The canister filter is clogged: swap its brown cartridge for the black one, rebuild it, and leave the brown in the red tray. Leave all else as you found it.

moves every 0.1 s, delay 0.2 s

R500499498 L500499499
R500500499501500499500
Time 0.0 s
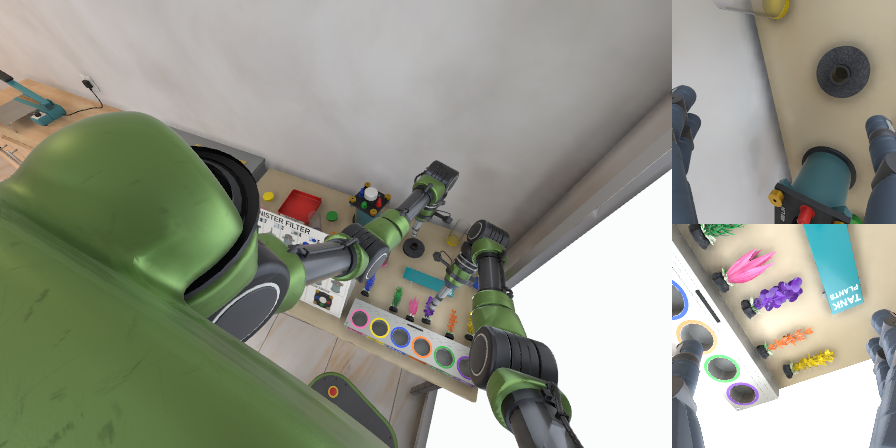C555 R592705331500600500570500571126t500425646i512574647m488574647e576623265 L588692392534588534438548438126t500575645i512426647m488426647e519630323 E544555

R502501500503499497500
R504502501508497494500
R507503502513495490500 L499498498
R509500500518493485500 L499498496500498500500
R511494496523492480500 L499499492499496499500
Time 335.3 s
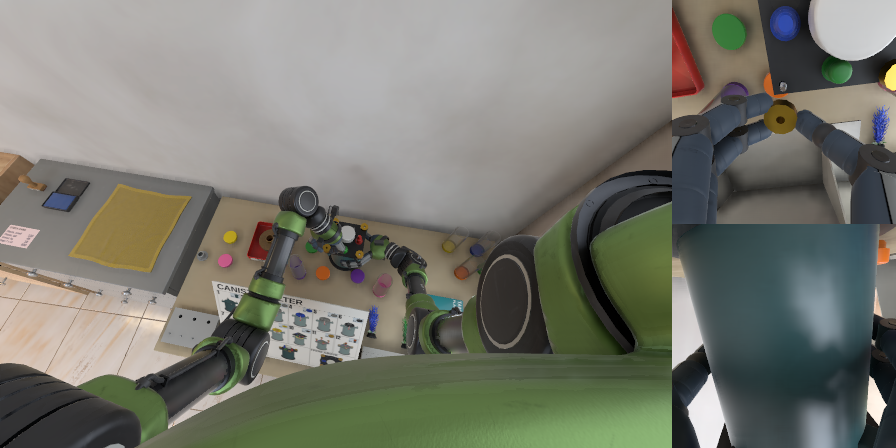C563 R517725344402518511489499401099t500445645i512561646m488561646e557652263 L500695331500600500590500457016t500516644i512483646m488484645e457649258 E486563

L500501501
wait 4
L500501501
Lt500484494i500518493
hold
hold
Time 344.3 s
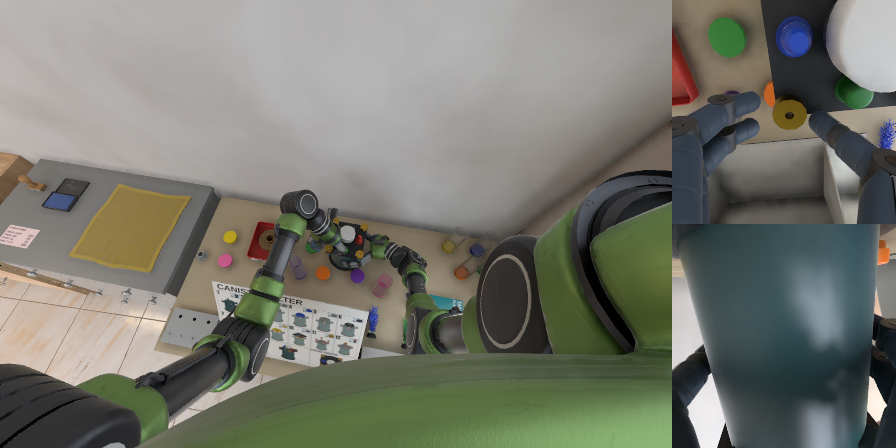C563 R516725344402518510489499401099t500445645i512561645m488561646e557652263 L497702332500600500591500459038t500529645i512474647m488473646e456649257 E486563

L483501511t500497500
L492501517t500498500
L499501521
L508500522t500499500
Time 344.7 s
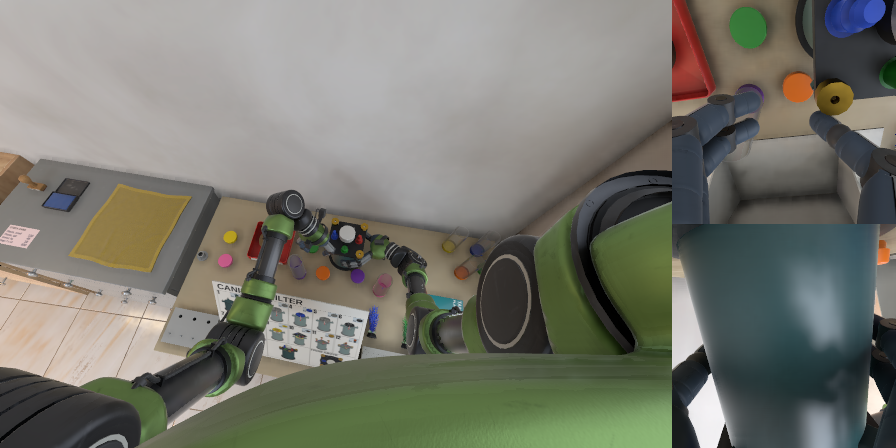C563 R517725344402518510489499401099t500445645i512561645m488561646e557652264 L491702333500600500591500459038t500528646i512474647m488473646e455649258 E486563

L516500522
L522501516t500504501
L525502509t500507501
L523502499t500509502
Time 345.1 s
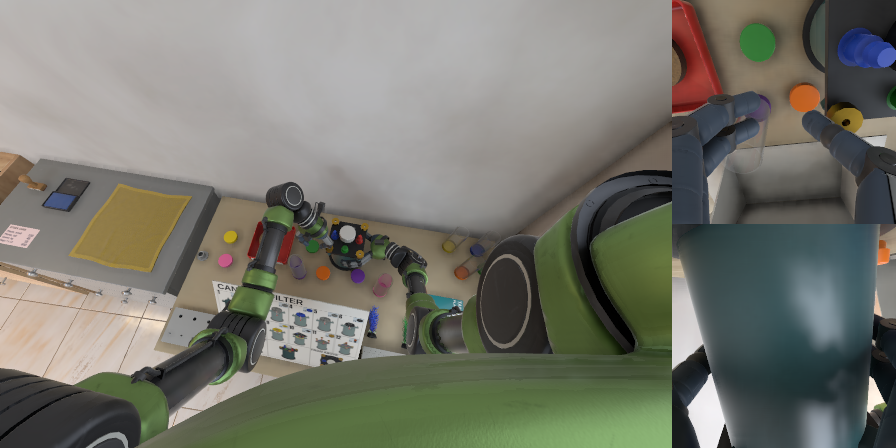C563 R517725344402518510489499401099t500445645i512562645m488561646e558652264 L492702340500600500591500459031t500522644i512474647m488473646e457647264 E486563

L518502490t500510502
L511502482t500510502
L502502478t500508501
L493502477
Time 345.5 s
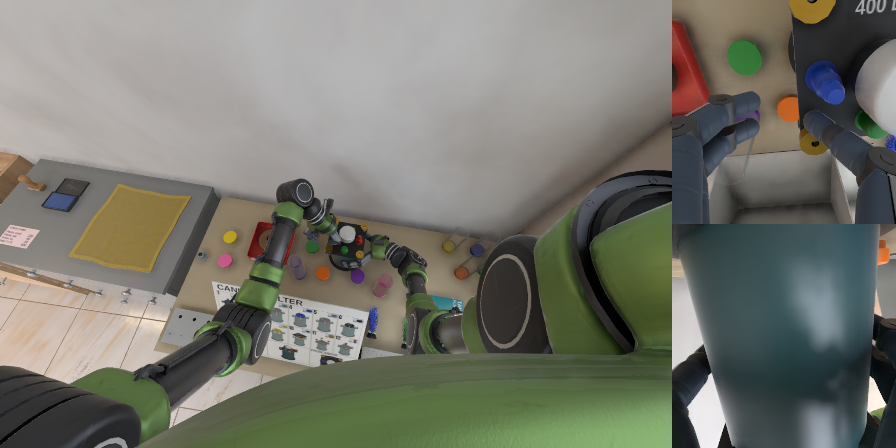C563 R517725343402517510489499401099t500445645i512562645m488561646e557652263 L498702340500600500591500460037t500527646i512474647m488473646e458646264 E486563

L486501480t500500499
L481501487t500497499
L480500493t500495499
L484498497t500494500
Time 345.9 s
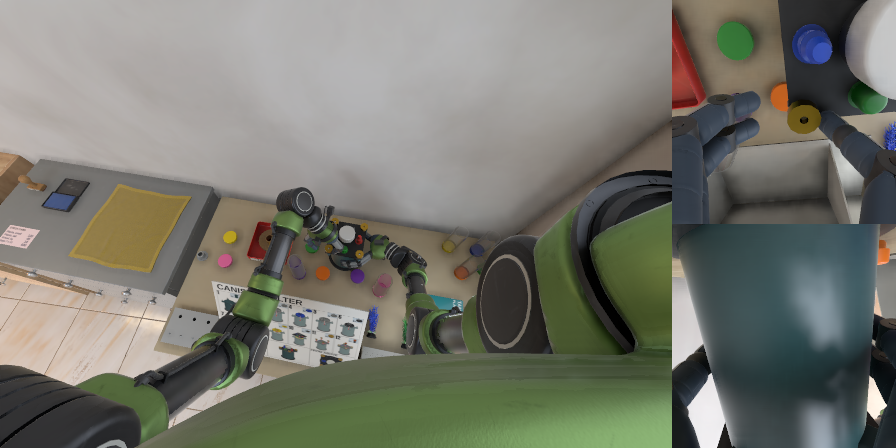C563 R517725344402518510489499401099t500445645i512561645m488561646e557652264 L496702333500600500591500459045t500535646i512474647m488473646e456649258 E486563

L490494499t500494500
L496491499t500495500
L500488501t500498500
L510490502
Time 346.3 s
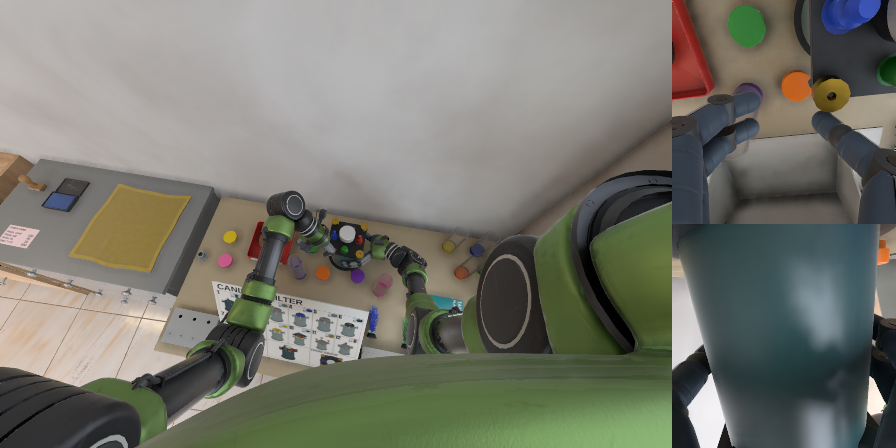C563 R517725344402518510489499401099t500445645i512562645m488561646e557652263 L492702332500600500591500459039t500530646i512474647m488473646e455649256 E486563

L521494505500499500500
L529497506500495500500
L531501506500491500500
L523505505500487500500
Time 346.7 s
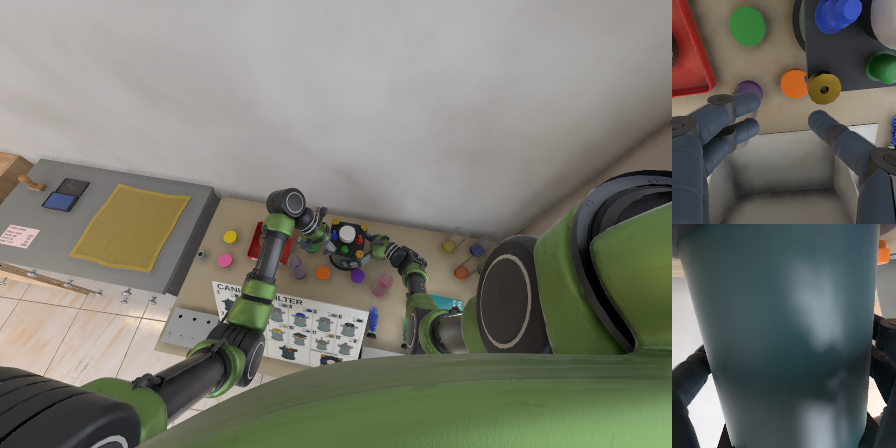C563 R517725344402518510489499401099t500445645i512561645m488561646e557652263 L495698332500600500592500460037t500528646i512474647m488473646e456649257 E486563

L514509503500486500500
L506512502500489500500
L502512501
L500509501
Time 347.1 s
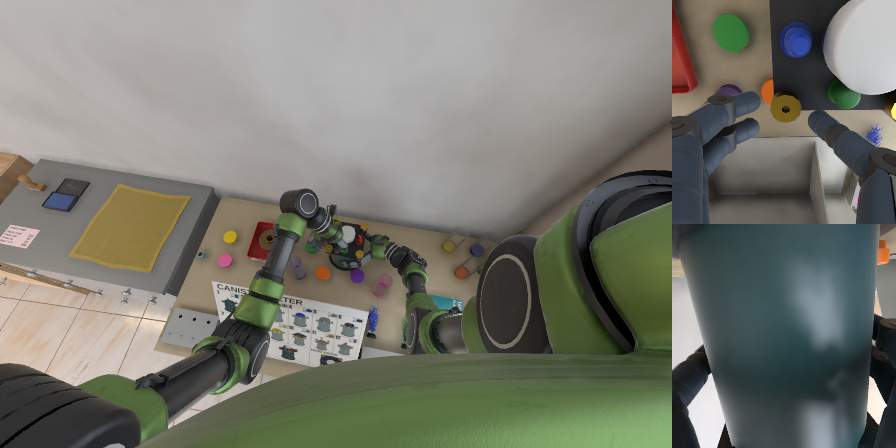C563 R517725344402518510489499401099t500445645i512562645m488561646e557652263 L501699333499600500595500470037t500528646i512474647m488473646e457649258 E486563

hold
hold
hold
hold
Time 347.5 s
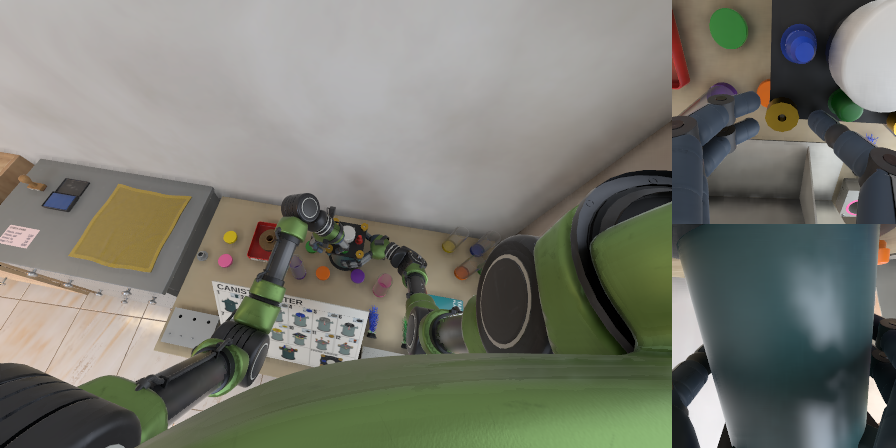C563 R517725344402518510489499401099t500445645i512562645m488561646e557652263 L502702333500600500597500475037t500528646i512474647m488473646e457649257 E486563

L497501503500509500500
L494501504500517499500
L491501505500518499500
L490501504
L487500499
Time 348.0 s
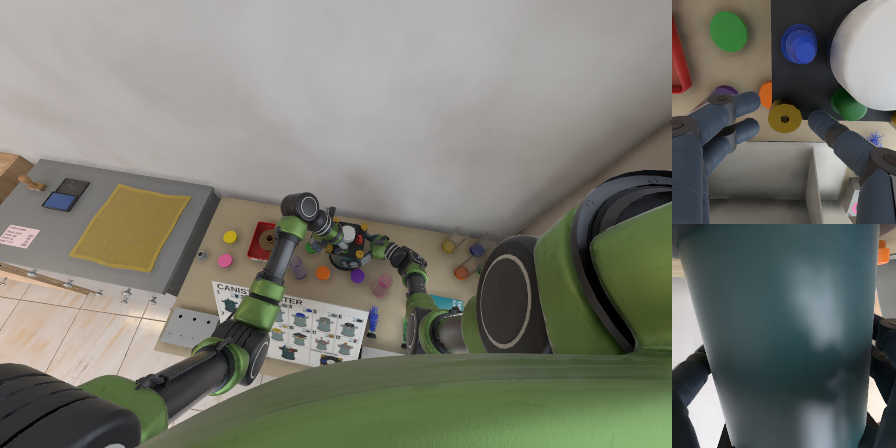C563 R517725344402518510489499401099t500445645i512561645m488561646e557652264 L501702333500600500595500469037t500528646i512474647m488473646e457648258 E486563

L484500494
L480501492
L478501496
L479501503t500494499
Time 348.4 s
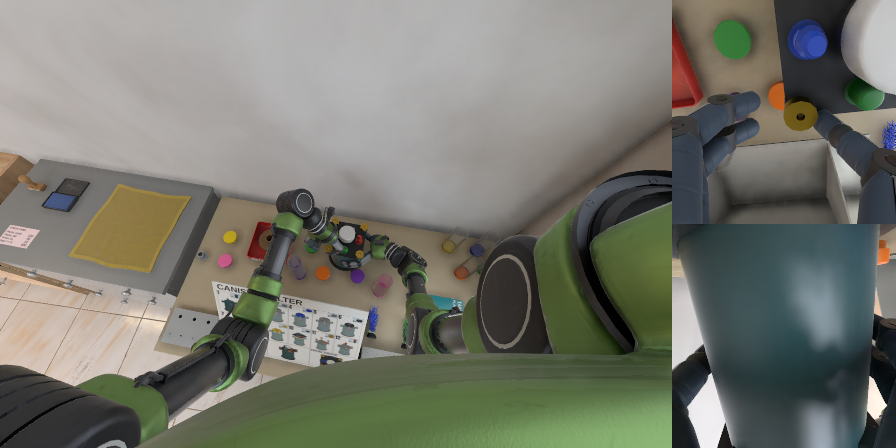C563 R516725344402517510489499401099t500445645i512561645m488561646e557652263 L497702333501600500591499459041t500532646i512474647m488473646e456648258 E486563

L483501511t500494498
L491501517t500495498
L498500520
L500498517t500499500
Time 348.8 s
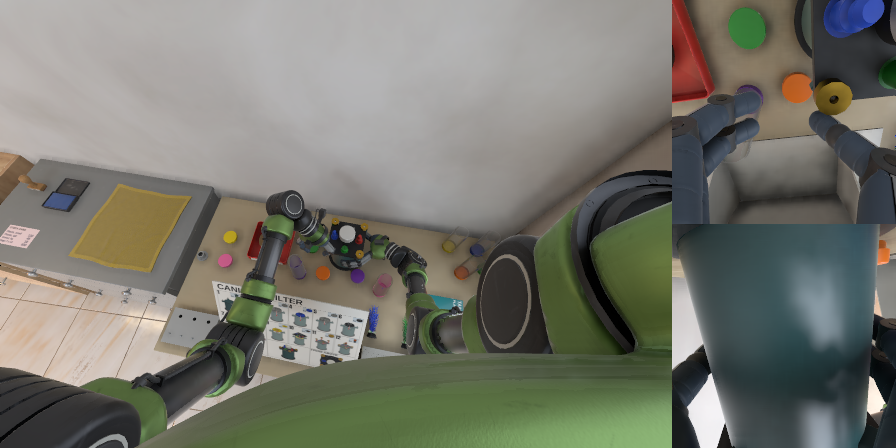C563 R517725344402518510489499401099t500445645i512561645m488561646e557652264 L491702334501600500591499459036t500527645i512474647m488473646e455649258 E486563

L499494513t500501501
L498491507t500503501
L500488503t500503501
L511490497
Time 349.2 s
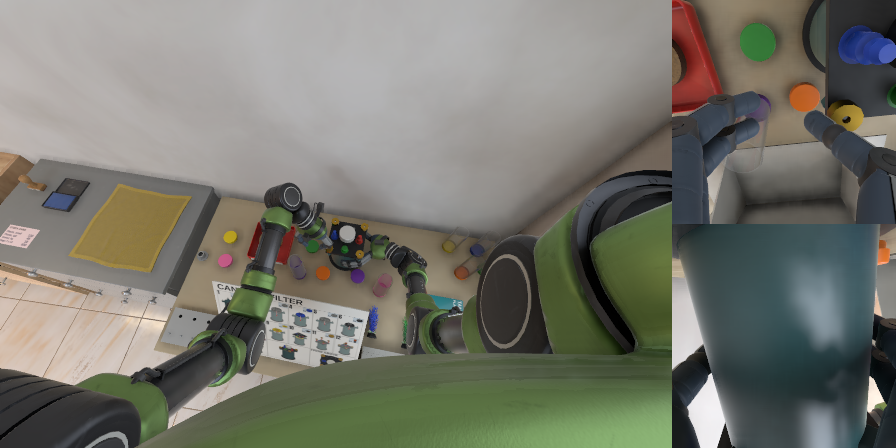C563 R517725344402518510489499401099t500445645i512562645m488561646e557652263 L490702338501600500591499459034t500525645i512474647m488473646e455648261 E486563

L523493491500499501500
L534497487500495501500
L536500486500490500500
L528505489500487500500
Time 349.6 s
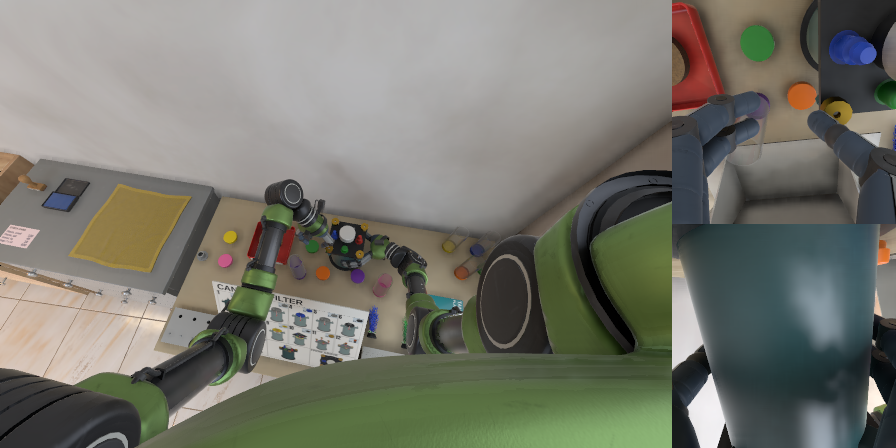C563 R517725344402518510489499401099t500445645i512562645m488561646e557652263 L492698337500600500591500459037t500528645i512474647m488473646e456648261 E486563

L516510494499486499500
L506512498499489500500
L502512501
L500509501
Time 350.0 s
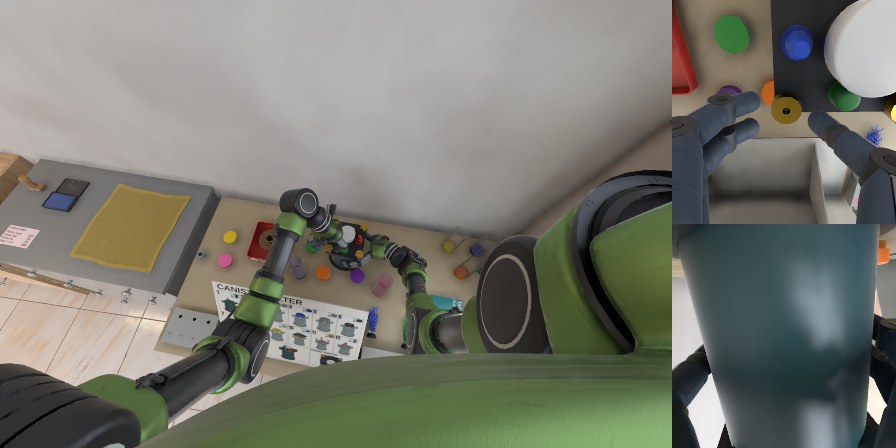C563 R516725344402518510489499401099t500445645i512561645m488561646e557652263 L501699333500600500595500470037t500528645i512474647m488473646e457649258 E486563

hold
hold
hold
hold
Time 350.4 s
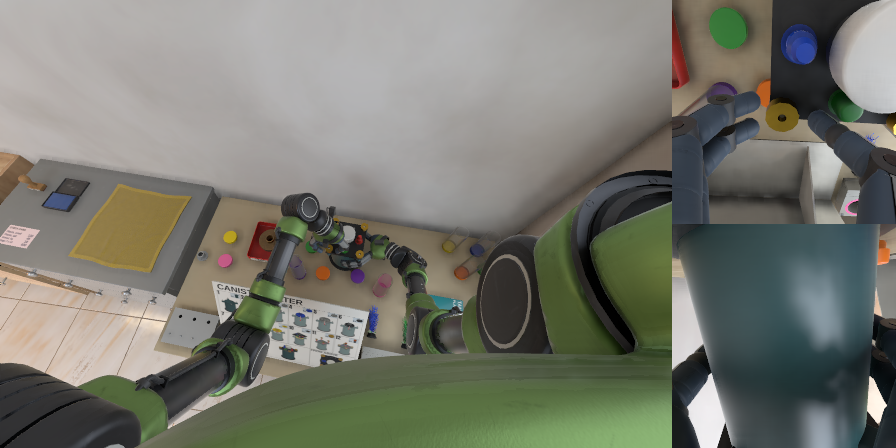C563 R517725344402518510489499401099t500445645i512561645m488561646e557652263 L502702333500600499597500476037t500528645i512474647m488473646e457649257 E486563

Lt500492500i500509500m500508500
Lt500488500i500513500m500512500
Lt500488500m500512500
Lt500497499i500503499m500502499
Lt500495498i500505498m500502499
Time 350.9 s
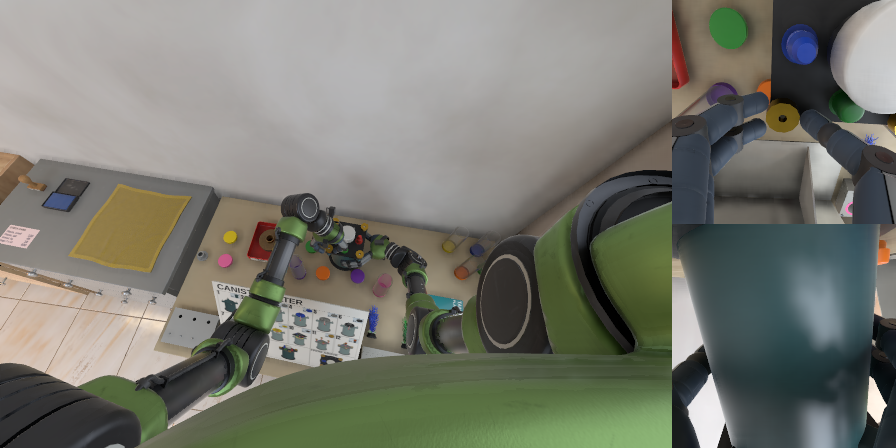C563 R517725344402518510489499401099t500445645i512561645m488561646e557652263 L502702333500600499597500476019t500519646i512482647m488483647e457649257 E486563

Lt500490495i500509496m500505497
Lt500488495i500510496m500507497
Lt500488495i500511496m500508497
L500500501500504500500t500492498i500508498m500504500
L500500501500510499500
L501500501500516499500m500503499
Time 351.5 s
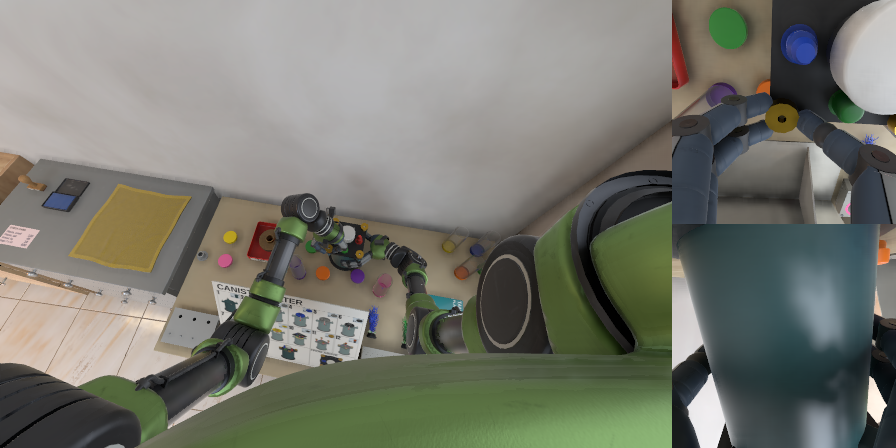C563 R517725344402518510489499401099t500445645i512562645m488561646e557652263 L502702333500600499597500476017t500517644i512483646m488485645e457649257 E486563

L500500501500519500500
L501500501500521500500
L500500501500522500500
L500501501500522500500
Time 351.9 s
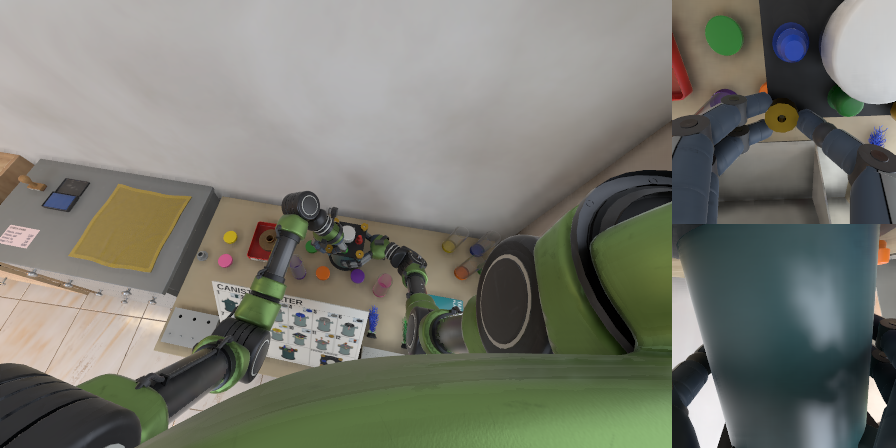C563 R517725344402518510489499401099t500445645i512561645m488561646e557652263 L502702333500600500593500463017t500517645i512482647m488484646e457648259 E486563

L500500501500522500500
L501500501500522500500
L501500501500522500500i500510496m500505498
L501500501500518500500t500490496i500511496m500506498
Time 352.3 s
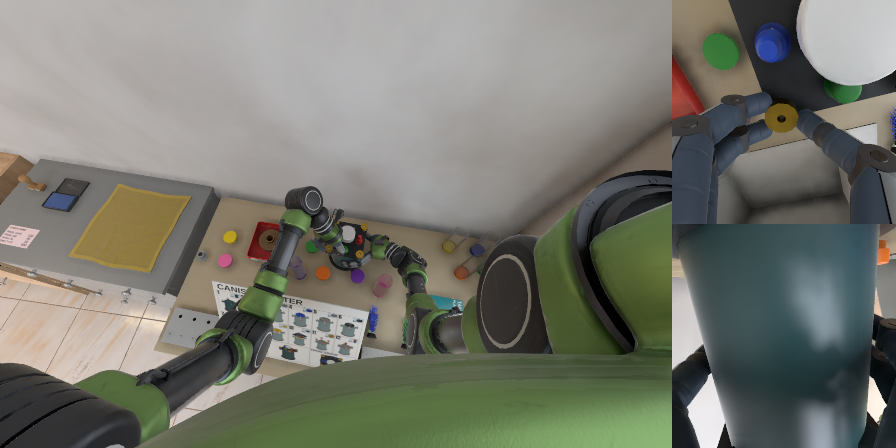C563 R517725344402518511489499401099t500445645i512561645m488561646e557652263 L502702333500600500580500440017t500517645i512482647m488484646e459647263 E486563

Lt500489496i500512496m500508498
L501500501499506500500
Lm500507498
hold
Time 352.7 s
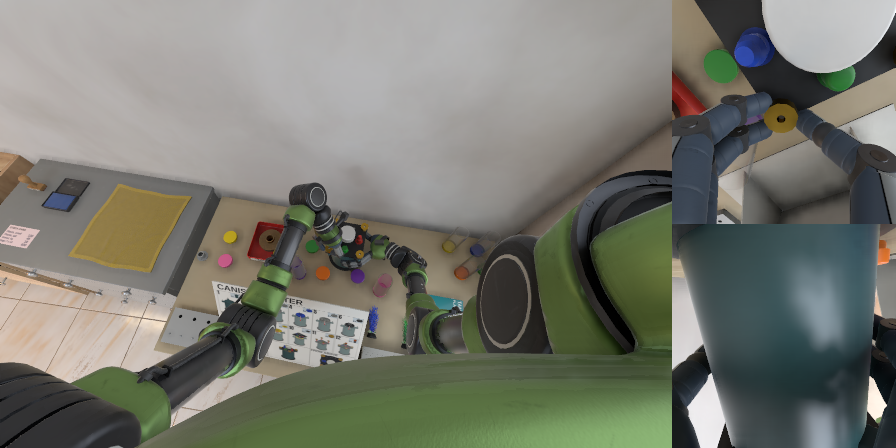C563 R517725344402518511489499401099t500445645i512562645m488561646e557652263 L502702333500600500568500427016t500517645i512482647m488484646e460646265 E486563

L501500501500500500500
Lt500492497i500509497m500506498
Lt500497499i500503499m500502499
L501499501t500501500i500499500m500499500
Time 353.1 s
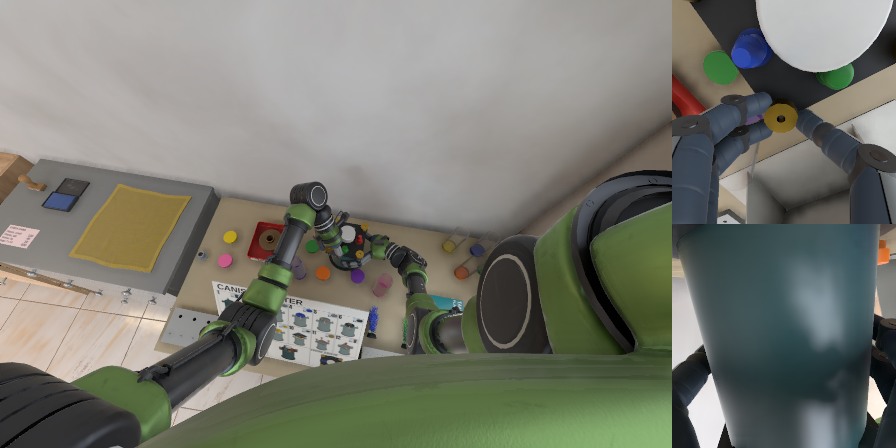C563 R517725344402518511489499401099t500445645i512562645m488561646e557652263 L502702333500600500567500426016t500517645i512482647m488484646e461646265 E486563

L501500502t500502500i500498500m500498500
L501500502500497500500t500503500i500497500m500497500
L501501502500484500500t500504500i500496500m500496500
L500501501500468500500t500505500i500496500m500494500
L500501501500455500500t500504500
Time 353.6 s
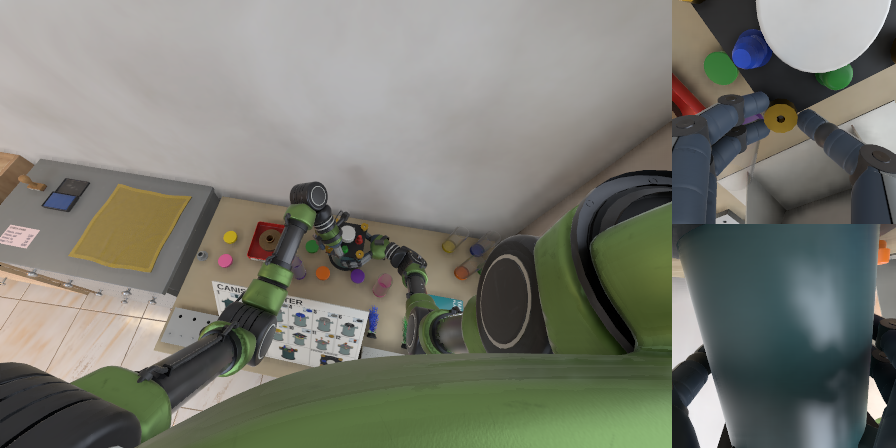C563 R517725344402518511489499401099t500445645i512561645m488561646e557652263 L502702333500600500567500426021t500519645i512480647m488482646e461646266 E486563

L500501501500451500500t500503500
L500500501500463499500
L501500501500478499500i500500499
hold
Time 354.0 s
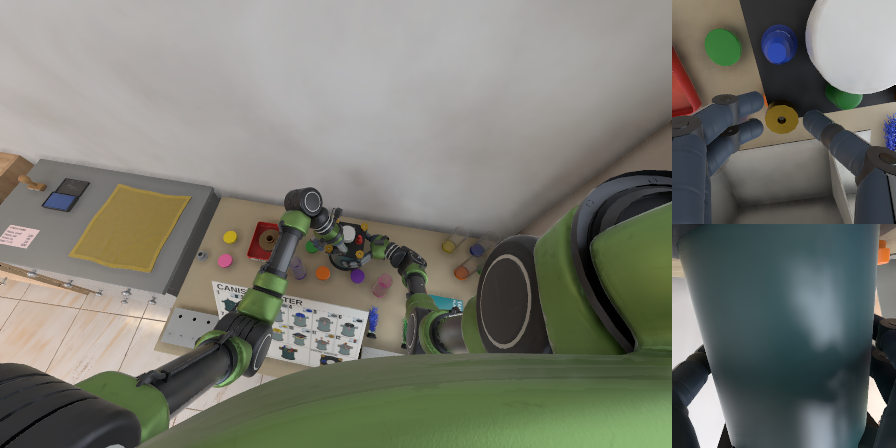C563 R517725344402518511489499401099t500445645i512561645m488561646e557652263 L502702333499600500591501458031t500524645i512476647m488476646e458648260 E486563

L501501501
hold
hold
Lt500492500i500508500m500507500
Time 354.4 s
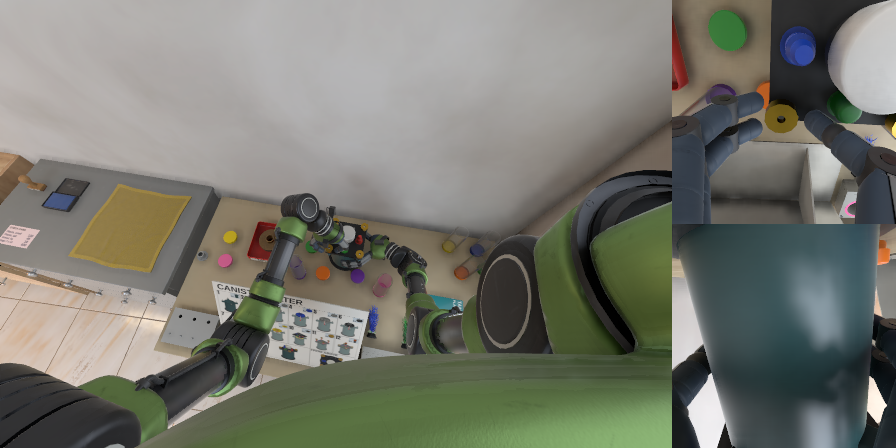C563 R517725344402518511489499401099t500445645i512561645m488561646e557652263 L502702333500600500597500476032t500525645i512476646m488476646e457649257 E486563

Lt500499500i500501500m500500501
Lt500495498i500504499m500504499
Lt500495500i500504500m500505500
Lt500496500m500505500
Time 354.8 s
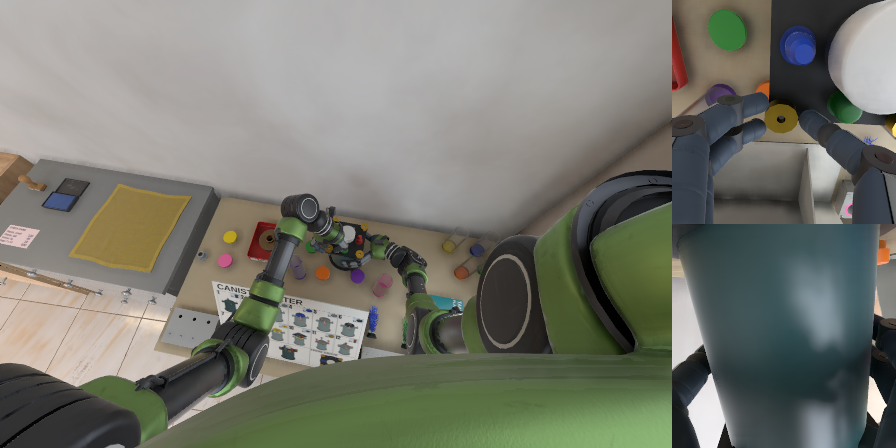C563 R517725344402518511489499401099t500445645i512561645m488561646e557652263 L502702333500600500597500476025t500521645i512480646m488478647e457649256 E486563

Lt500498501
Lt500503500i500498500m500505500
Lt500497499i500503499m500502499
Lt500491497i500507498m500505498
Li500508498m500506498
L500501501500504500500m500506498
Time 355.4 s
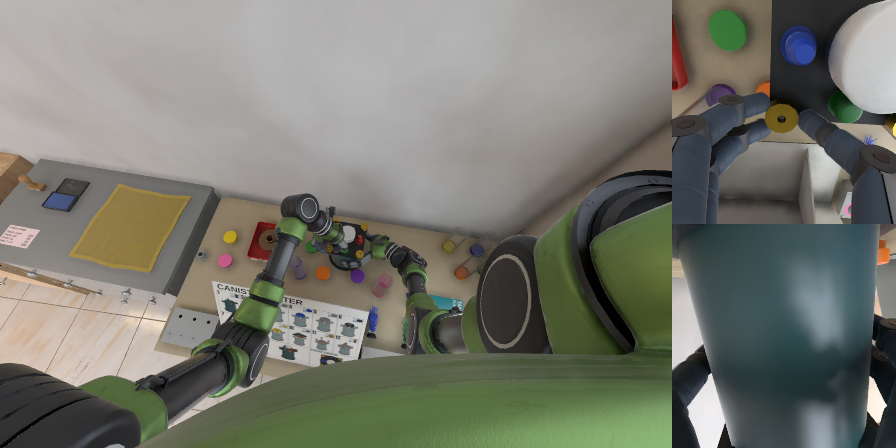C563 R517725344402518511489499401099t500445645i512561645m488561646e557652263 L502702333500600500597500476019t500518645i512482646m488483647e457649256 E486563

L500500501499510500500m500507498
L499500501499516500500
L500500501499520500500m500506498
L500501501500521500500t500492497i500508498
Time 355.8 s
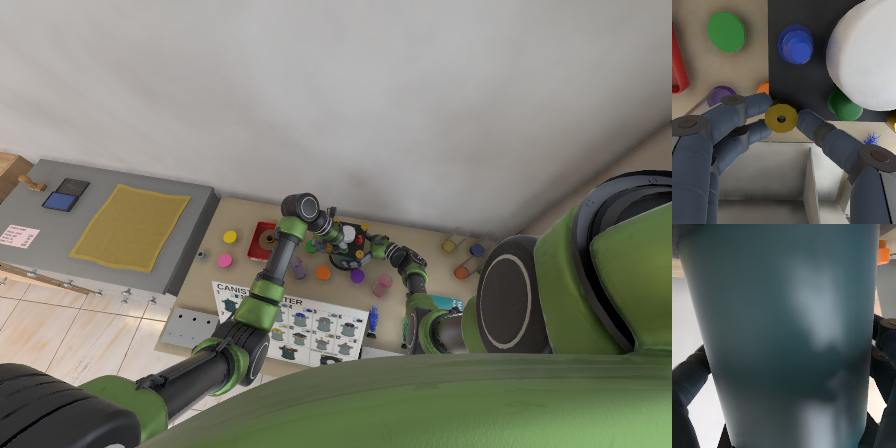C563 R517725344402518511489499401099t500445645i512561645m488561646e557652263 L502702333500600500595500468017t500517645i512482646m488484646e457648258 E486563

L500501501500522500500t500490496i500509497m500507497
L500501501500519500500t500489496i500510497
L500500501500515500500i500510496m500508497
L500500501500511500500t500489496
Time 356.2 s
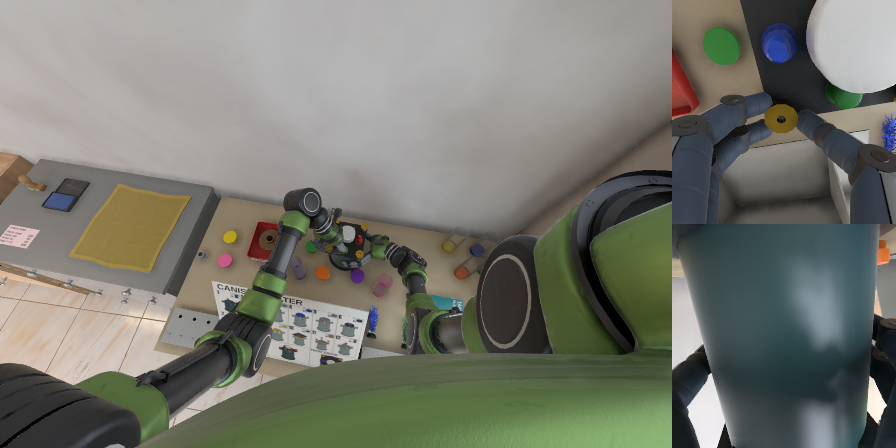C563 R517725344402518511489499401099t500445645i512561645m488561646e557652263 L502702333500600500586500450017t500517645i512482646m488484646e458648261 E486563

L500500501500509500500
L500500501500508500500
R500501501500500500500 L500500501500499500500
hold
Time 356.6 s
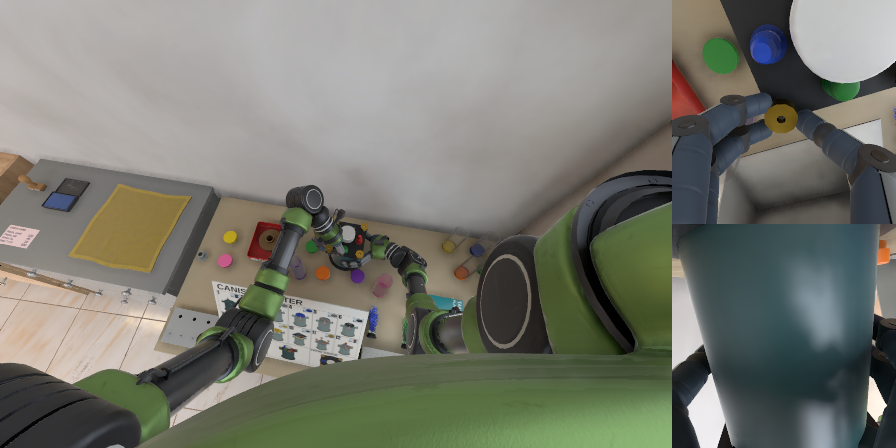C563 R517725344402518511489499401099t500445645i512561645m488561646e557652263 L502702333500600500579500439017t500517645i512482646m488485646e459647263 E486563

R500501501
hold
hold
R500500501t500531498i500470501m500470500 Lt500491497i500507498m500506498
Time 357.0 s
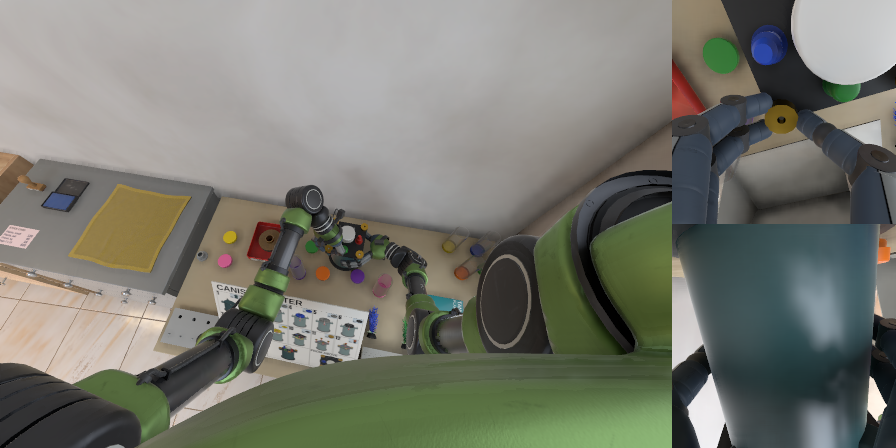C563 R516724343402517511489498401099t500445645i512561646m488561646e557652262 L502702333500600500581500441016t500517645i512483646m488484646e459647262 E486563

R500499501t500511501i500490502m500490502 L500499500t500497499i500503499m500502499
R500497501t500499500i500501500m500501500 Lt500501500i500499500m500499500
R500496500t500498500i500502500m500502500 L500497500t500502500i500498500m500498500
R500496500t500497500i500502500m500502500 L500491499t500503500i500497500m500497500
R500496499t500496500i500503500m500503500 L500484499t500504500i500495500m500496500
R500497499t500486500i500509501m500510500 L502475500500498500500t500513500i500488500m500486500
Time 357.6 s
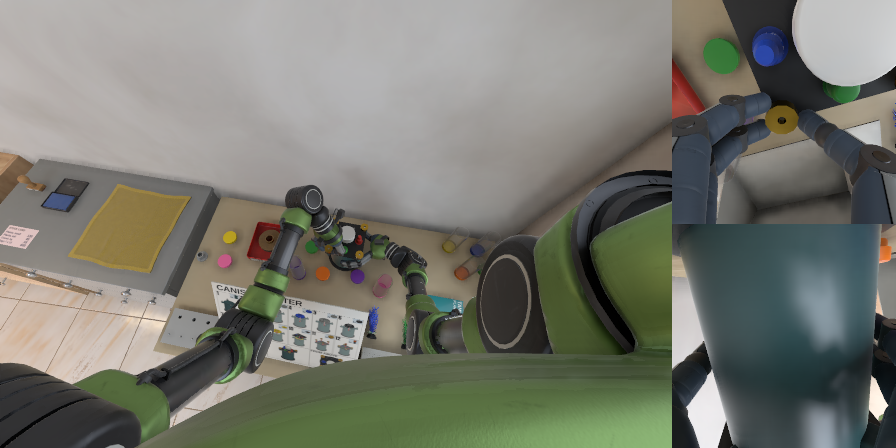C563 R516724343402518511489499401105t500443645i512565645m488565646e557652260 L502702332500600500581500441021t500520645i512481646m488482646e459647261 E486563

R501498499t500485501i500510501 L505468502500496500500t500520500i500480500m500480500
R505498499t500487500i500506501m500505501 L510465506500491500500t500525500i500475500m500474500
R511497498i500500501m500500501 L514467509500487500500t500527500i500472500m500473500
R523495497 L518475512500485500500t500527500i500472500m500472500
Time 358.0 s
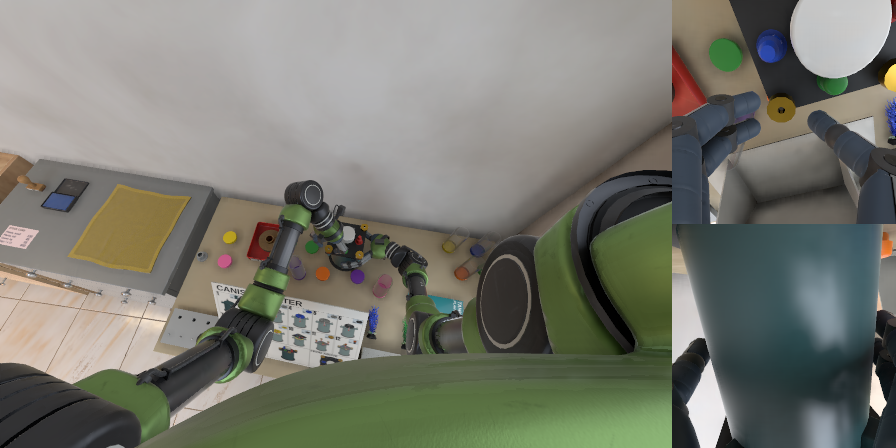C563 R517723343402518511489499401126t500431646i512574646m488574646e556652260 L502695333500600500582500442044t500531645i512470646m488471646e459647262 E486563

R534493496 L520484513500483500500t500527500i500472500m500473500
R544492495 L521492513500483500500t500516500m500484500
R547491494 L521497513500482500500t500510499m500489499
R541488495 L520499513500483500500
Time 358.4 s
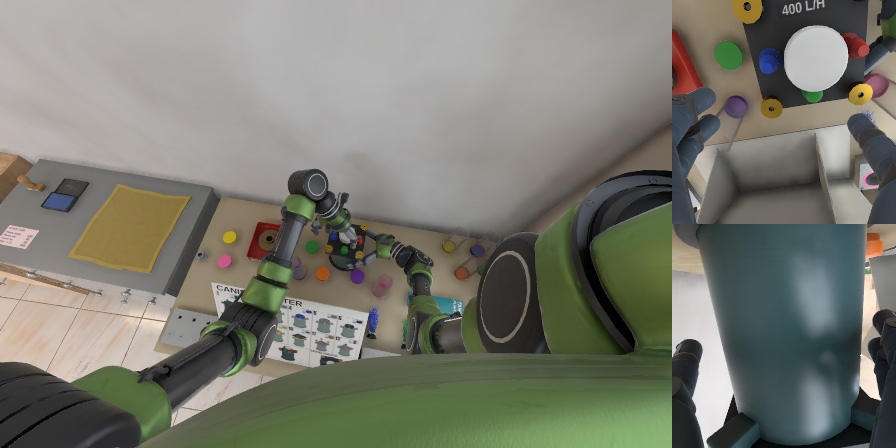C563 R522722342402518511489499401126t500425645i512575646m488575647e557652259 L507687336500600500589500455112t500565646i512435647m488437647e461645264 E486563

R531486496 L518500512500484499500
R520486496500500498500 L513502509501488499500t500501500
R514488496500500497500 L508506505
R513487497 L503509501
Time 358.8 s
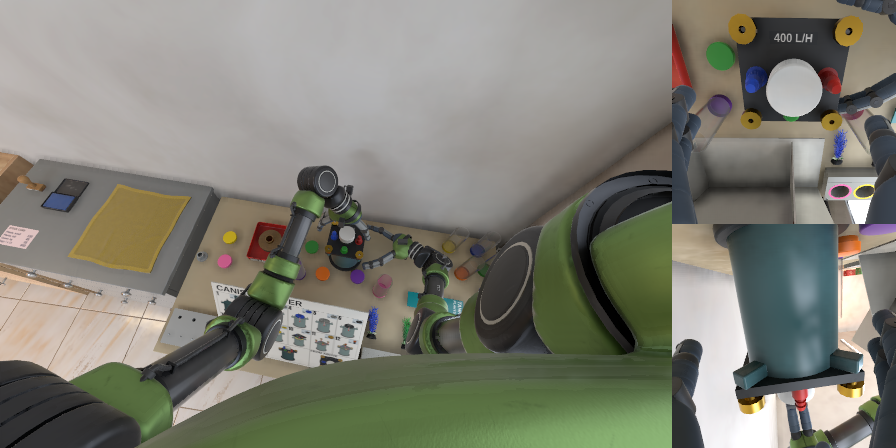C563 R536719341402518511489499401126t500425645i512574647m488575647e557652260 L514686341500600500596500472126t500574645i512426647m488426646e463644267 E486563

R515483499 L501510499500499500500
R523474502501500499500 L500508499
R531466505
R537460507501500499500
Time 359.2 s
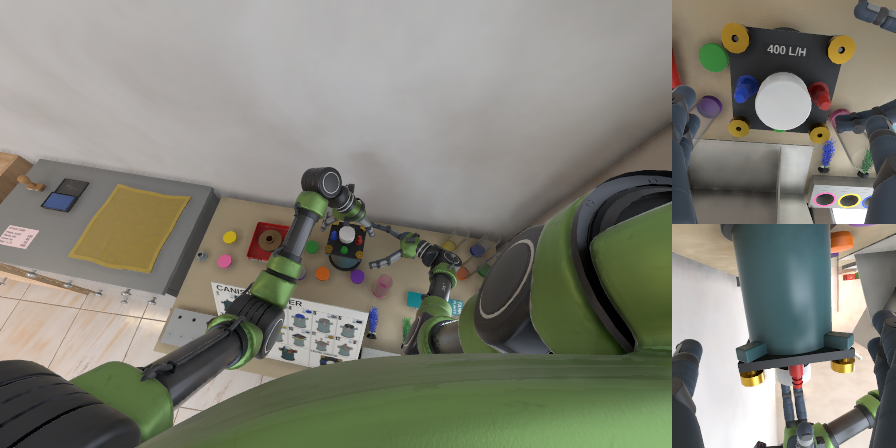C563 R541714340403520511489499401126t500425645i512574647m488574647e556652257 L516689342500600500598500479126t500575645i512426647m488426646e464644267 E486563

R538459507500499498500
R535467506
R529476505
R521487503
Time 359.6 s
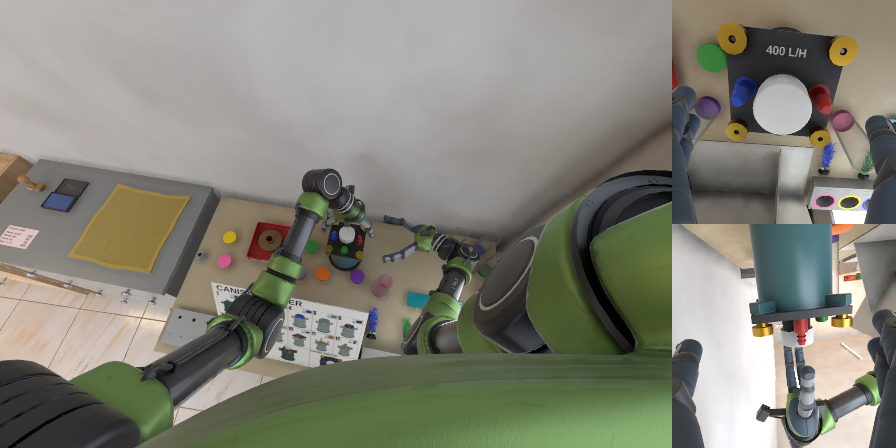C563 R551703342403521511488500401126t500425645i512574647m488574647e556652258 L516689342500600500598500479126t500575645i512426647m488426646e464644267 E486563

R515493502501500500500
hold
hold
hold
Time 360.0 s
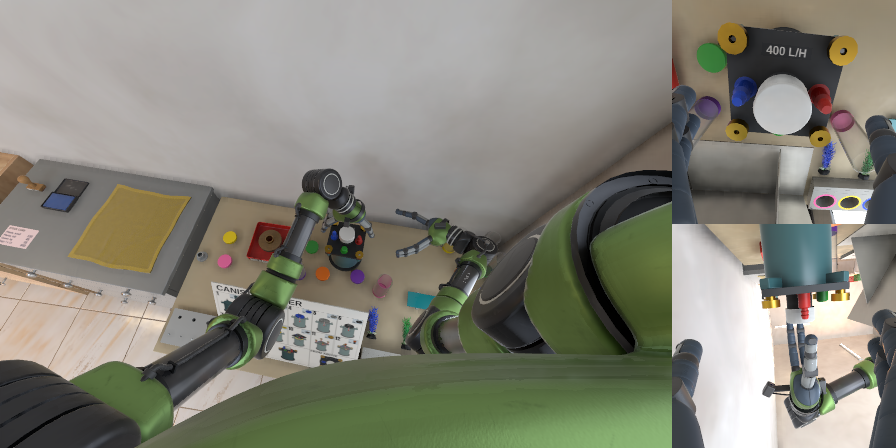C563 R559698344403522511489500401126t500425645i512574647m488574647e558652261 L516689342500600500598500479126t500575645i512426647m488426646e464644267 E486563

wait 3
L499499498
L499498497
hold
hold
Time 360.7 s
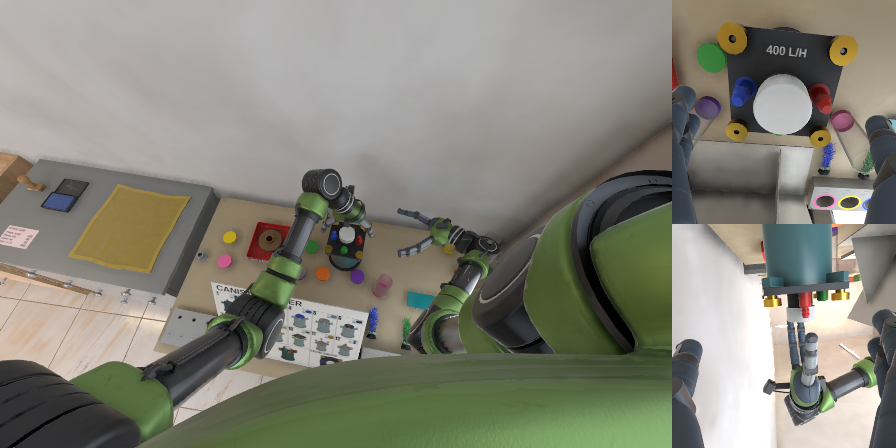C563 R560697344403522511489500401126t500425645i512574647m488574647e559652261 L516689342500600500598500479126t500575645i512426647m488426646e464644267 E486563

L499499498
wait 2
L499505498
L499512498500501500500
L499524498
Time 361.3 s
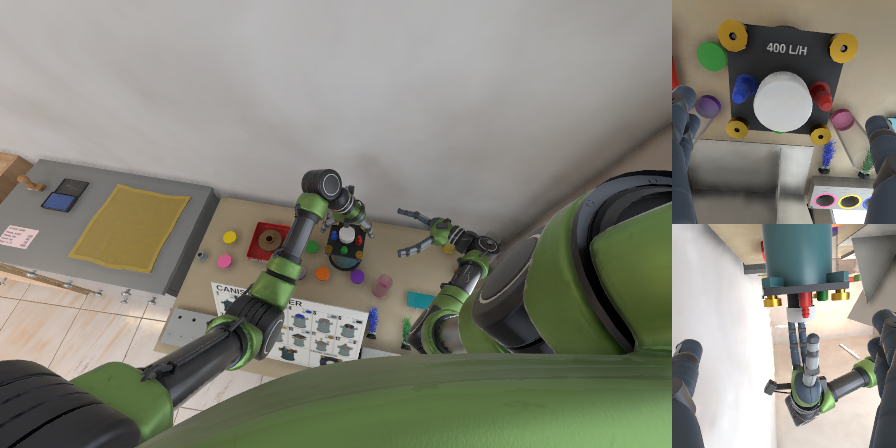C563 R560697344403522511489500401126t500425645i512574647m488574647e559652261 L516689342500600500598500479126t500575645i512426647m488426646e464644267 E486563

L499533499
L499538499
L499536499
L499528499501500500500
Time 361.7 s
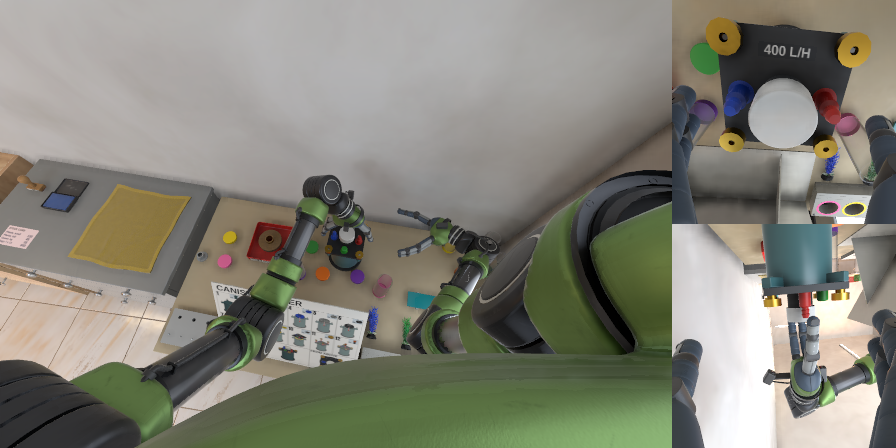C563 R560697344403522511489500401126t500425645i512574647m488574647e559652261 L516697342500600499598500478126t500575645i512426647m488426646e464644267 E486563

L499519499
L500510499
hold
hold
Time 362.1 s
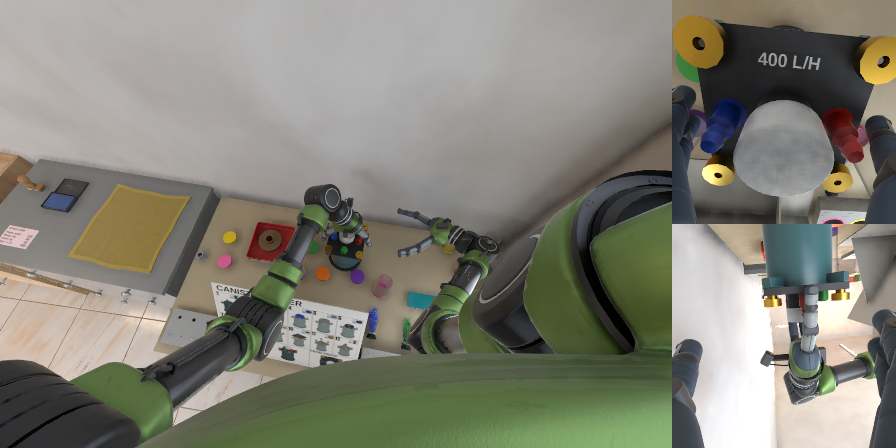C563 R560698344403522511489500401126t500425645i512574647m488574647e559652261 L516706342500600500598500478126t500575645i512426647m488426646e464644266 E486563

hold
Lt500495500i500505499m500505500
Lt500487500i500512499m500513500
Lt500488500i500511500m500512500
Lt500491500i500504500
